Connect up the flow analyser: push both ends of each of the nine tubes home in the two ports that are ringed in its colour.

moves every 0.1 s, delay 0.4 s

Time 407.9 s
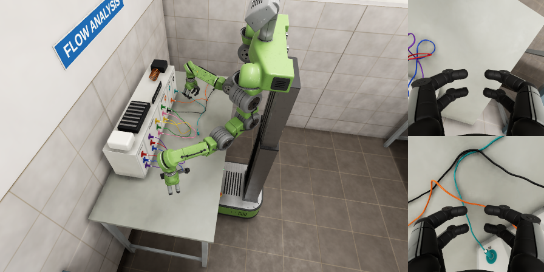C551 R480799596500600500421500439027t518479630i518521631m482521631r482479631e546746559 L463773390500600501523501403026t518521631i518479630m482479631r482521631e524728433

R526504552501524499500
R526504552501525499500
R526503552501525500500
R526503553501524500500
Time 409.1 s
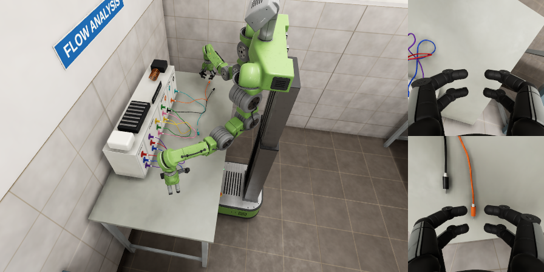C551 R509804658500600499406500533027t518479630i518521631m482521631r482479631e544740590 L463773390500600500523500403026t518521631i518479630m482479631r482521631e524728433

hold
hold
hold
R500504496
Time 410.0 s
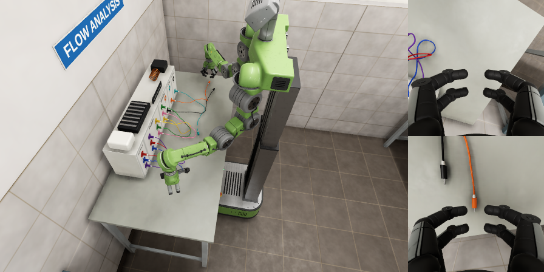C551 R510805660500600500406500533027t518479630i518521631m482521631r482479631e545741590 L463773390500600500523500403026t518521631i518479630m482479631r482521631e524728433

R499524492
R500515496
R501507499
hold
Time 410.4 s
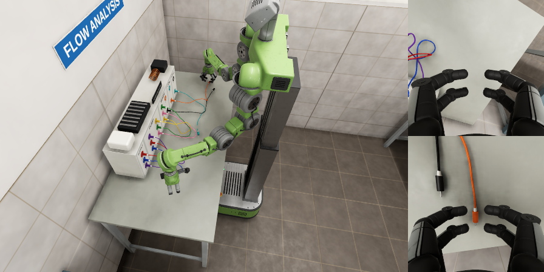C551 R509816654500600500406500533027t518479630i518521631m482521631r482479631e545744586 L463773390500600500523500403026t518521631i518479630m482479631r482521631e524728433

hold
hold
Rt500504500i500495500m500495500r500505500
hold
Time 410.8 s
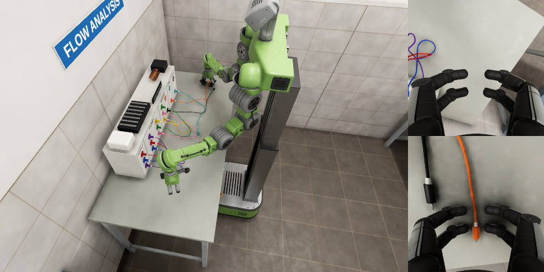C551 R509822653500600500406500534027t518479630i518521631m482521631r482479631e545745586 L463773390500600500523500403026t518521631i518479630m482479631r482521631e524728433

Rt500504500i500495500m500495500r500505500
Rt500503500i500495500m500495500r500505500
Rt500503500i500495500m500495500r500505500
Rt500503500i500495500m500495500r500505500
Rt500503500i500495500m500498500r500502500
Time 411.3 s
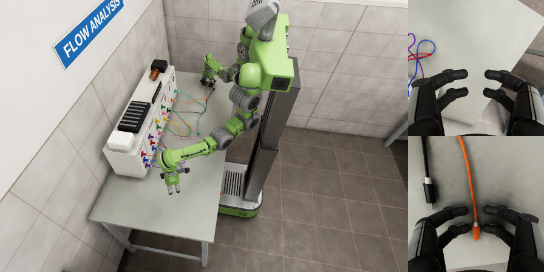C551 R509822653500600500406500534020t518482630i518518631m482517631r482483631e545745586 L463773390500600500523500403026t518521631i518479630m482479631r482521631e524728433

Rt500504500i500495500m500500499r500500499
Rt500504500i500495500m500500499r500500499
Rt500504500i500495500
Rt500504500i500495500
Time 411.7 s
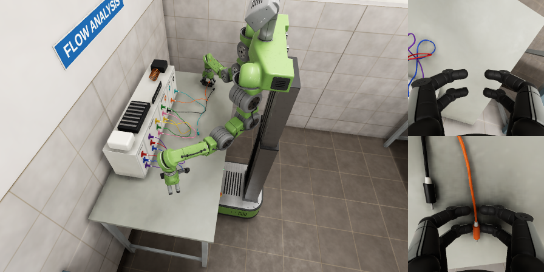C551 R509822653500600500406500534011t518486631i518512631m482513631r482487631e545745586 L463773390500600500523500403026t518521631i518479630m482479631r482521631e524728433

Rt500504500i500494500
Rt500505499i500494499
Rt500500499i500498499
Rt500511491i500482486m500483490r500517490
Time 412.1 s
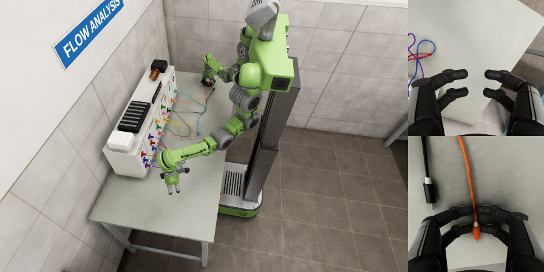C551 R509822653500600500406500534002t518490631i518507631m482514631r482486631e545745586 L463773390500600500523500403026t518521631i518479630m482479631r482521631e524728433

Rt500521481i500469470m500469475r500531475
Rt500527474i500464457m500464463r500537463
Rt501525478i500466462m500465466r500536465
Ri500467464m500465467r500535467
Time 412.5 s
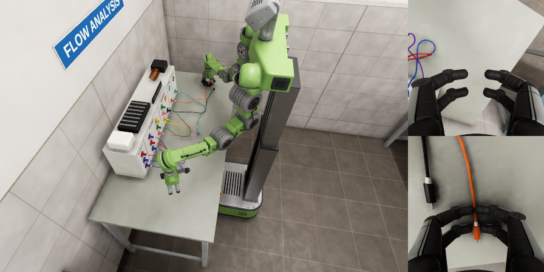C551 R509821653500600500406500534000t518491632i518506632m482514631r482487631e545745586 L463773390500600500523500403026t518521631i518479630m482479631r482521631e524728433

Rt501524479m500465468r500535468
hold
hold
hold
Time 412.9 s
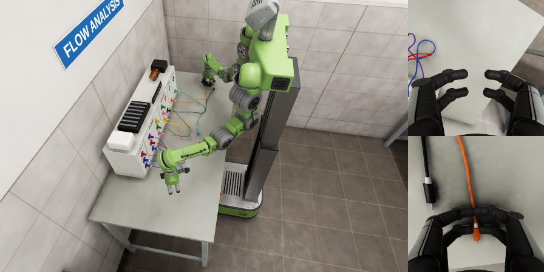C551 R509822653500600500406500534000t518494629i518503628m482511628r482489628e545745586 L463773390500600500523500403026t518521631i518479630m482479631r482521631e524728433

hold
R500492498
R500483496500499500500t501523478
R499469491500496500500
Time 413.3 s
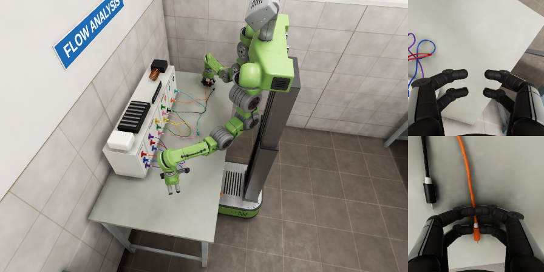C551 R509822653500600500406500534000t517495629i518504629m482511628r482489628e545745586 L463773390500600500523500403026t518521631i518479630m482479631r482521631e524728433

R498457483500491500500e504496485
R496450474501484500500
R494450467501478500500
R491453460500476499500
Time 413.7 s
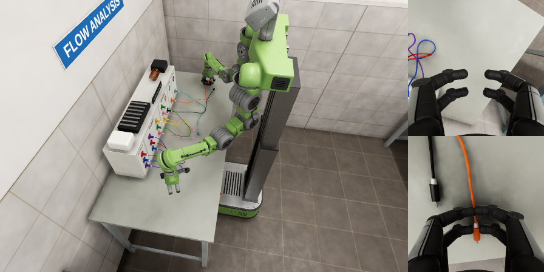C551 R509815651500600500405500532000t517495629i518504629m482511628r482489628e546745584 L463773390500600500523500403026t518521631i518479630m482479631r482521631e524728433

R488457457499475499500
R481463457499475499500
R474469458500475500500
R467477458500474500500
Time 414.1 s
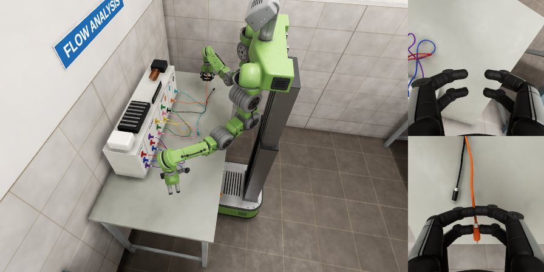C551 R506795638500600502400500505000t517495629i518504629m482511628r482489628e548744574 L463773390500600500523500403026t518521631i518479630m482479631r482521631e524728433

R463483458499474500500
R463487457499475500500
R466488455500475500500
R469490452500475501500
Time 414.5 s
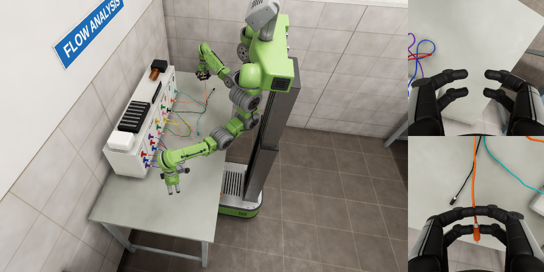C551 R496782621499600503405500470000t517495629i518504629m482511628r482489628e548740566 L463773390500600500523500403026t518521631i518479630m482479631r482521631e524728433

R472491450500475501500
R475492449499475501500
R477493448499476501500e495493488
R480496447499476501500
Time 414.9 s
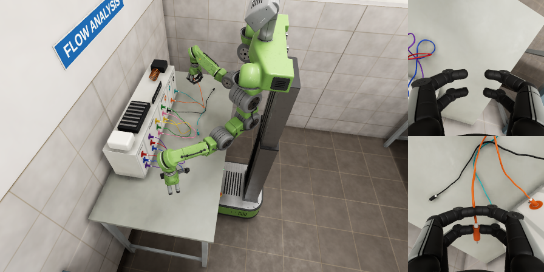C551 R481777602499600503422501438000t517495629i518504629m482511628r482489628e544737561 L463773390500600500523500403026t518521631i518479630m482479631r482521631e524728433

R482498446500475501500
R484500446500475501500
R483502447499476501500
R475505458499481501500
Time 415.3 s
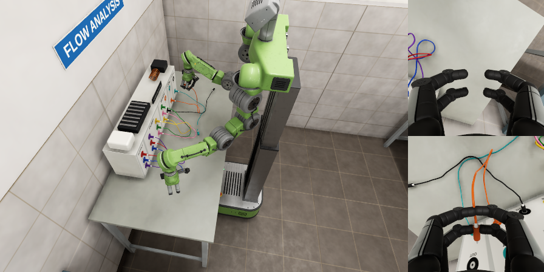C551 R471775580497600503448501415000t517495629i518504629m482511628r482489628e543735556 L463773390500600500523500403026t518521631i518479630m482479631r482521631e524728433

R467508471499487501500
R469508486
R478506496
R490503501499500501500
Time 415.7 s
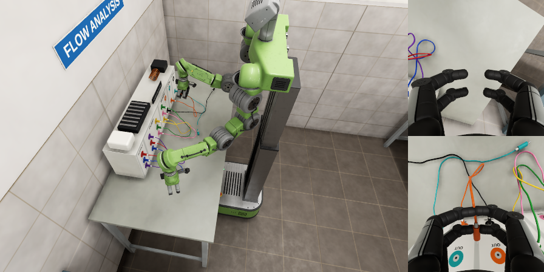C551 R462776559496600502479501402000t517495629i518504629m482511628r482489628e539735551 L463773390500600500523500403026t518521631i518479630m482479631r482521631e524728433

hold
hold
R502499502
hold
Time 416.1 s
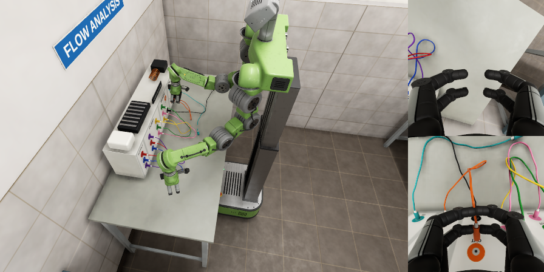C551 R452779555496600501484500401000t517495629i518504629m482511628r482489628e530735550 L463773390500600501523500403026t518521631i518479630m482479631r482521631e524728433

hold
hold
hold
hold
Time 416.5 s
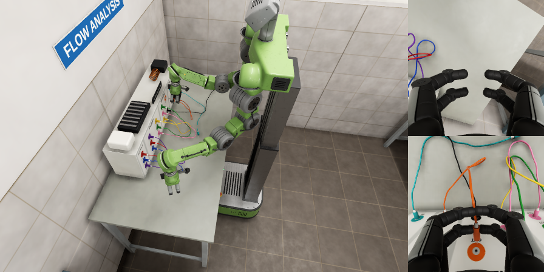C551 R453778555495600501484500401000t517495629i518504629m482511628r482489628e530735550 L463773390500600501523501403026t518521631i518479630m482479631r482521631e524728433

hold
hold
hold
hold
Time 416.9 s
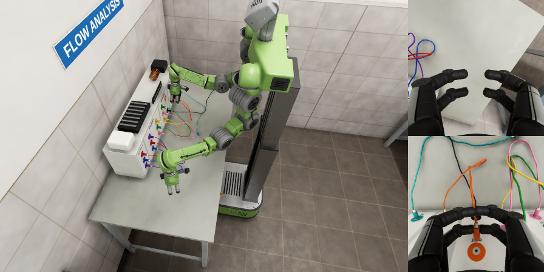C551 R452779555495600501484500401000t517495629i518504629m482511628r482489628e530735550 L463773390500600501523500403026t518521631i518479630m482479631r482521631e524728433

hold
hold
hold
hold
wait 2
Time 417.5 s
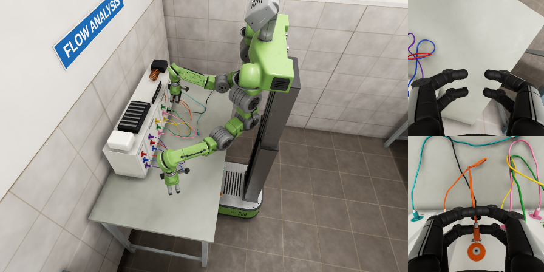C551 R452779555495600501484500401000t517495629i518504629m482511628r482489628e530735550 L463773390500600501523501403026t518521631i518479630m482479631r482521631e524728433

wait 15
R495500502500501500500
R489500503
R487500504500501500500
R489500503
R493499502
R496499501
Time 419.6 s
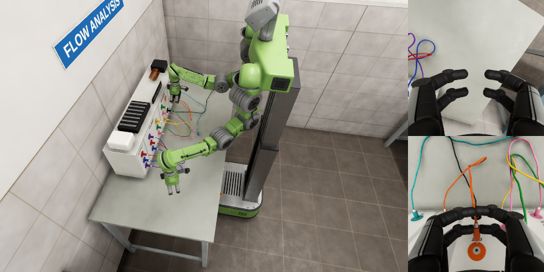C551 R450779556495600501484500401000t517495629i518504629m482511628r482489628e528735551 L463773390500600501523501403026t518521631i518479630m482479631r482521631e524728433

R496498501
R495498502
R493498502500500501500
R492497502
